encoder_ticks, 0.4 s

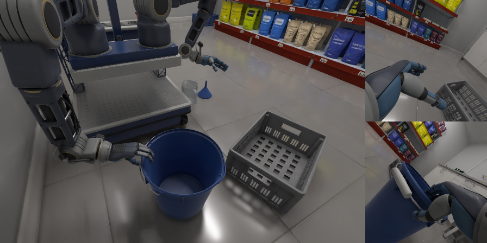R joints 15 81 -4 102 -85 -75 -2, 618 -75 246, 19 52 -83, 28 78 55, 44, tips 13 12 105, 17 70 106, 4 67 105, -10 67 102. L joints 107 77 1 142 -48 -95 53, 294 465 351, 91 25 -33, 30 -95 12, 81, tips 13 10 103, 18 -89 104, 3 -89 105, -11 -90 102. Torso joints 102. Camera 1003 -139 735, -67 36 -65, 45 89 3
2219,2965,2000,3208,1077,1194,2022,44,13,12,105,17,70,106,4,67,105,-10,67,102,3261,2927,2060,3660,1505,962,2653,81,13,10,103,18,-89,104,3,-89,105,-11,-90,102,102

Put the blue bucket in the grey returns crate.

2218,2985,2004,3189,1082,1198,2019,33,13,17,104,17,65,105,4,64,105,-10,66,102,3262,2927,2060,3660,1505,962,2653,81,13,10,103,18,-89,104,3,-89,105,-11,-90,102,102
